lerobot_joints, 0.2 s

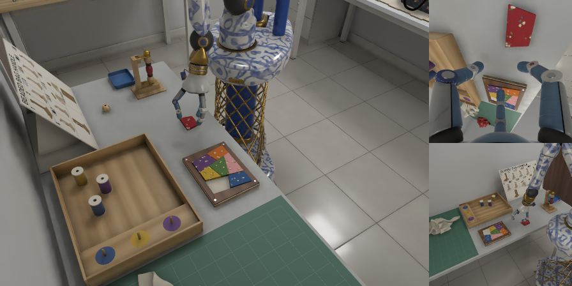R joints 34 29 25 140 -128 13 6, 439 -69 83, 35 -5 -93, -25 96 -15, 68, tips 0 -42 147, 36 21 147, -36 21 147. Torso joints 579. Base. Camera 1263 219 808, -69 -18 -70, -25 97 0
{"j1.pos": 34.1, "j2.pos": 29.2, "j3.pos": 25.1, "j4.pos": 139.6, "j5.pos": -127.6, "j6.pos": 12.6, "j7.pos": 6.4, "grip.pos": 48, "thumb_x.pos": 0.0, "thumb_y.pos": -42.0, "thumb_z.pos": 147.0, "index_x.pos": 36.3, "index_y.pos": 21.1, "index_z.pos": 146.6, "middle_x.pos": -36.2, "middle_y.pos": 21.2, "middle_z.pos": 146.9, "t1.pos": 578.7, "forward.pos": 0.0, "left.pos": 0.0, "turn_left.pos": 0.0}

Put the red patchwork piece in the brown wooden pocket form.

{"j1.pos": 14.1, "j2.pos": 26.6, "j3.pos": 2.7, "j4.pos": 137.6, "j5.pos": -121.8, "j6.pos": 0.9, "j7.pos": 4.3, "grip.pos": 48, "thumb_x.pos": 0.0, "thumb_y.pos": -42.1, "thumb_z.pos": 147.0, "index_x.pos": 36.5, "index_y.pos": 21.1, "index_z.pos": 146.7, "middle_x.pos": -36.4, "middle_y.pos": 21.3, "middle_z.pos": 146.9, "t1.pos": 578.8, "forward.pos": 0.1, "left.pos": 0.0, "turn_left.pos": 0.0}
